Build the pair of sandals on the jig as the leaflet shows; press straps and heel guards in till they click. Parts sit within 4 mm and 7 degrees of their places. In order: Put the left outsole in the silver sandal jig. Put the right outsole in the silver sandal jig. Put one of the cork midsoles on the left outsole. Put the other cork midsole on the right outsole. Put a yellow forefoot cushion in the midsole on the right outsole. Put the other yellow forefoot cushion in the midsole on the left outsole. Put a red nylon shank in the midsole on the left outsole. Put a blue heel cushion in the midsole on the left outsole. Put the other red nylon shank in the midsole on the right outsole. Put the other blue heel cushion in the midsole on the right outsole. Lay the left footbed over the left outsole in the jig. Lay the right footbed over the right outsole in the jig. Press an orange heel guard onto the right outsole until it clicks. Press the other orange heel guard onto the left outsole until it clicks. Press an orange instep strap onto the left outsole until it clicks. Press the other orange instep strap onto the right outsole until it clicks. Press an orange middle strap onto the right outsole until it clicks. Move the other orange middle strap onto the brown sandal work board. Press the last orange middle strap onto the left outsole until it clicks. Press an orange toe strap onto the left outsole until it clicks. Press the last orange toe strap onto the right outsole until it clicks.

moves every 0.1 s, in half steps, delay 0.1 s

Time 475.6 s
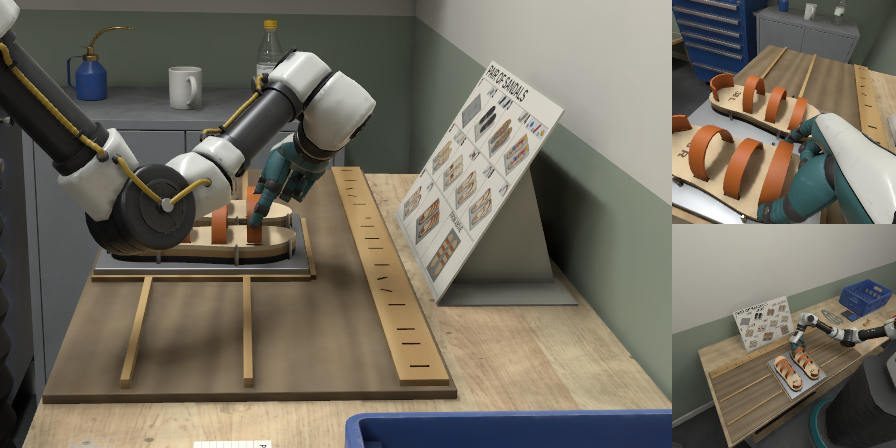C516 R478607628452588497493500600054t515500625i515593626m507545562r490543556l478542551e449586552

hold
R498502499
R497504501t502518500i500483500
R497506501
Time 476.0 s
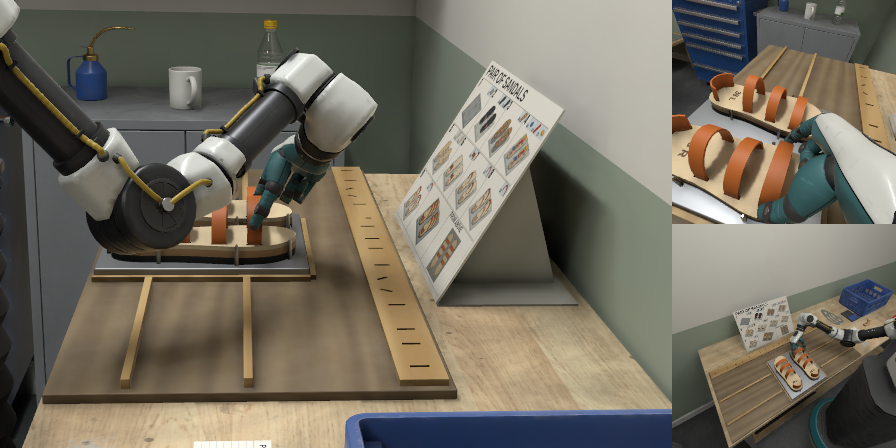C516 R478608628451587496493500600054t515500625i515593626m507545562r490543556l478542551e449585552

R496506498
R496506498
R496508498
R497508501t499517501
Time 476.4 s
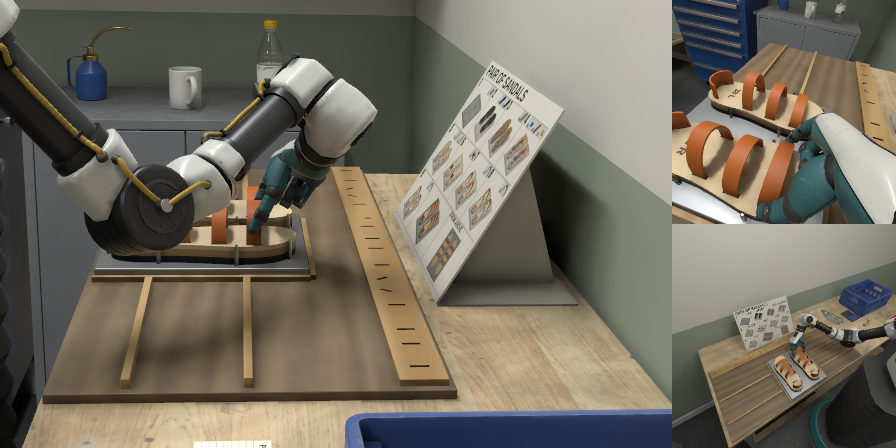C516 R478609628451587496493500600054t517500625i514593626m507545562r490543556l478542551e449586552

R497510501
R497510501
R498510499
R496508498
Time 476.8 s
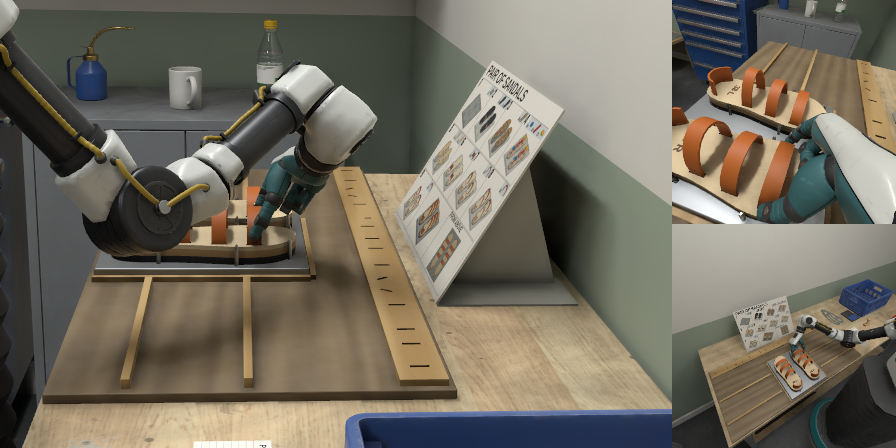C516 R478612628451587496493500600054t516500625i514593626m507545562r490543556l478542551e448586552

hold
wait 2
R498500499t500528500i502474500m500499501l500500501
R498504499t501542496i503460496
R498510499t501542495i503459495
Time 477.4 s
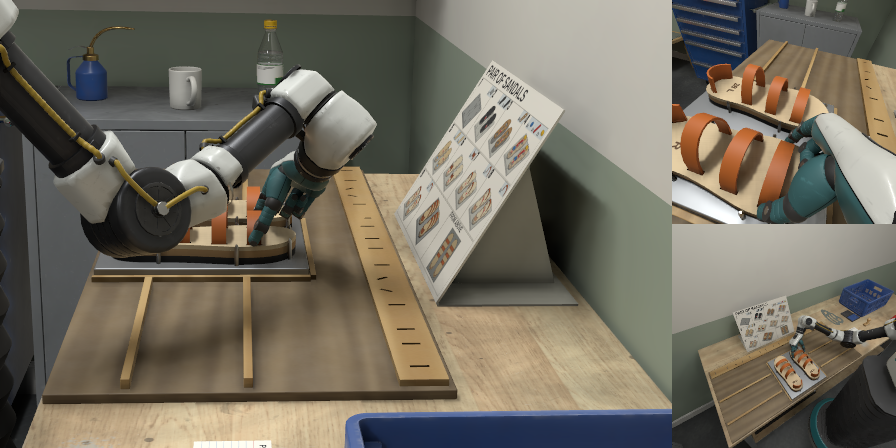C516 R478613628451587497493500600054t516500625i515593626m507545563r490543556l478542551e448587552

R496514500t501542495i503458495
R496518498498502499500m500501500
R496522500l501500500
R496526500
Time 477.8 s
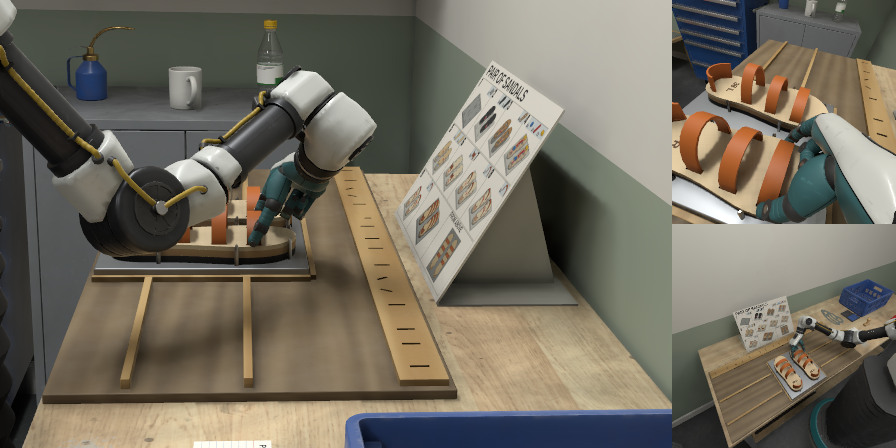C516 R478614628452588497494500600053t517501625i515593626m507545563r490543556l478542551e448586553

R496530500
R496534498t500543495
R495538497
R500500504500500500500
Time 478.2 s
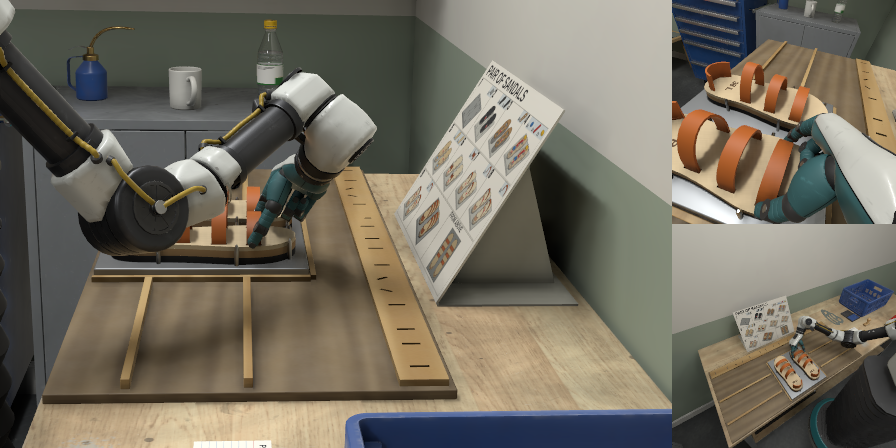C516 R478614628452588498493499600054t519500625i517592626m507545563r490543556l478542551e448586553

hold
hold
hold
hold
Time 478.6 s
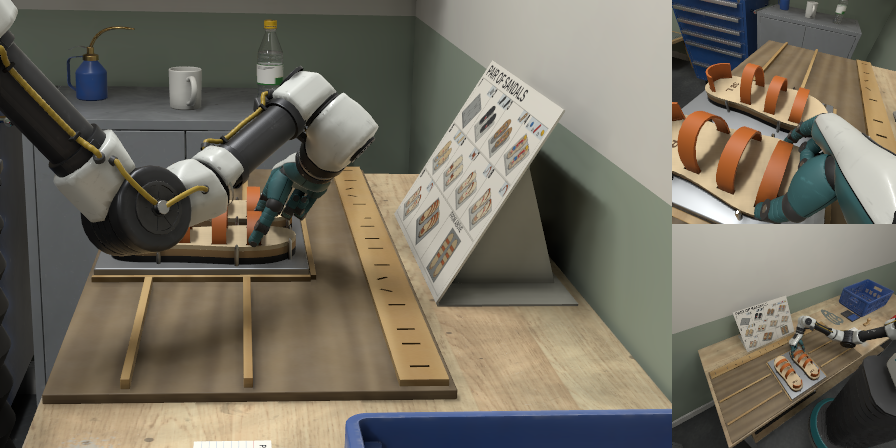C516 R478614628452588497493499600054t519500625i516591626m507545563r490543556l478542551e448586553

hold
R499500502t500535497i502468497
R499496502t500514501i501488501
Rt500499500i500501500
Rt500497500i499503500
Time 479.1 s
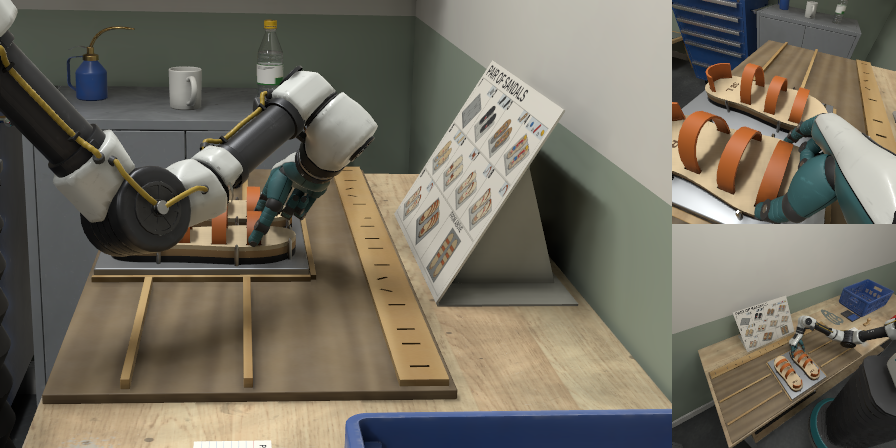C516 R478613628452588497493499600054t518499625i516592626m507545563r490543556l478542551e448586553

Ri499502500
hold
hold
R493476492
R487454485
